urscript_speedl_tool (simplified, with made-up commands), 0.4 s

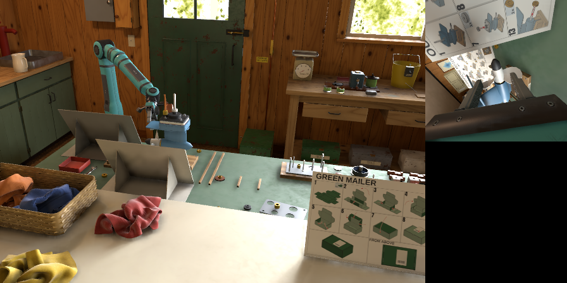R -336 799 1983, 5 49 -87, 12 86 49, 60. Base. Camera 967, 1 41 91, 100 -2 0

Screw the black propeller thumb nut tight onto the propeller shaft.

halt
